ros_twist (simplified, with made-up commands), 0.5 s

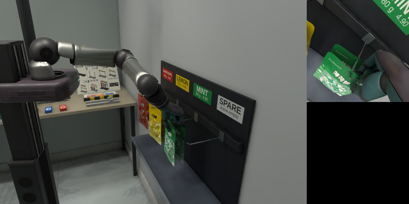R 576 -136 1088, 0 0 -100, 94 34 0, 4, tips 15 33 124, 16 60 125, 6 44 74, -10 41 66, -21 39 60. Camera 438 -947 1522, 7 93 -36, 100 -8 0

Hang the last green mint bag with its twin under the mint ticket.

twist: {linear: {x: -0.001, y: 0.001, z: 0.071}, angular: {x: 0.02, y: -0.06, z: -0.02}}
gripper: {position: 0.008}
thumb: {thumb_x: 0.000, thumb_y: -0.007, thumb_z: 0.000}
index: {index_x: -0.002, index_y: 0.006, index_z: 0.000}
middle: {middle_x: 0.000, middle_y: 0.000, middle_z: 0.000}
ring: {ring_x: 0.000, ring_y: 0.000, ring_z: 0.000}
little: {little_x: 0.000, little_y: 0.000, little_z: 0.000}
